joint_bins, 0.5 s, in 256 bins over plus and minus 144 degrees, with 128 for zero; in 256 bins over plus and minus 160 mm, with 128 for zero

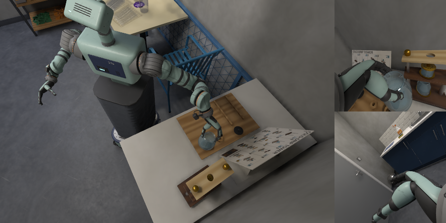R joints -46 36 16 139 68 -16 81, 296 -334 197, 67 73 -10, 69 -67 -27, 81, tips 13 -10 103, 18 89 104, 3 90 105. L joints -19 51 58 128 80 -123 126, 269 611 298, 53 0 -84, 1 -100 0, 48, tips 13 -8 105, 20 -68 105, 5 -69 105. Torso joints 293. Base. Camera 628 492 1115, -46 -13 -88, -31 95 3

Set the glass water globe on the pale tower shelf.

128 128 128 128 128 128 128 255 128 128 128 128 128 128 128 128 128 133 148 126 115 139 127 132 106 127 128 128 128 128 128 128 128 129 128 128 128 128
